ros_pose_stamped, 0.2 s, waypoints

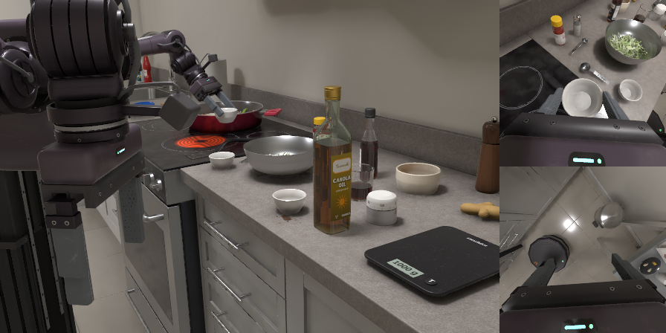R 364 -493 209, 0 0 -100, 0 -100 0, 110. L 229 639 140, 67 -17 -72, -25 -97 1, 75. Base. Camera 578 -894 426, -17 94 -29, 99 17 -4
right_pose: {position: {x: 0.3637, y: -0.4930, z: 0.2086}, orientation: {x: 1.000, y: -0.001, z: -0.001, w: 0.000}}
right_gripper: {position: 0.1100}
left_pose: {position: {x: 0.2289, y: 0.6387, z: 0.1403}, orientation: {x: 0.920, y: -0.114, z: 0.371, w: 0.049}}
left_gripper: {position: 0.0747}
base: {forward: 0.0000, left: 0.0000, turn_left: 0.000}

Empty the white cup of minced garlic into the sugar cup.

right_pose: {position: {x: 0.3635, y: -0.4932, z: 0.2080}, orientation: {x: 1.000, y: -0.001, z: -0.001, w: 0.000}}
left_pose: {position: {x: 0.2394, y: 0.5730, z: 0.1366}, orientation: {x: 0.904, y: -0.202, z: 0.368, w: 0.085}}
left_gripper: {position: 0.0650}
